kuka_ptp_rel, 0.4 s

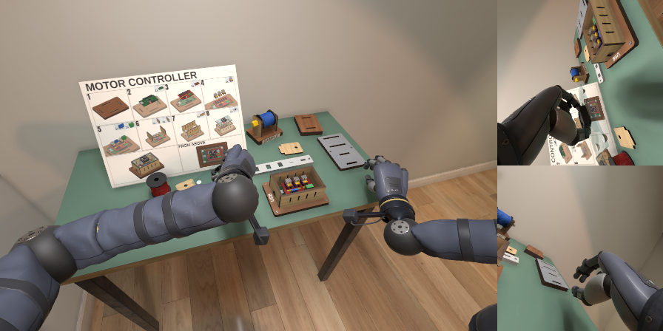R joints 43 84 -90 122 -41 -74 126, 486 -449 72, 70 -30 -64, 59 -26 77, 13, tips 15 33 124, 23 61 125, 6 61 125, -10 40 66, -22 39 59. L joints 61 8 -78 111 3 -95 10, 525 -53 133, 65 45 -61, -57 82 0, 22, tips 15 -21 124, 15 -70 125, 6 -45 62, -10 -43 56, -22 -42 51. Torso joints 645. Base. Head -14 46. Camera 129 -19 558, 68 -16 -71, -23 -97 0

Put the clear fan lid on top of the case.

R: GRIP(12.4)
L: PTP_REL {A1 1.88, A2 -7.44, A3 -2.29, A4 -7.73, A5 4.27, A6 13.15, A7 -5.73}
L: GRIP(6.2)
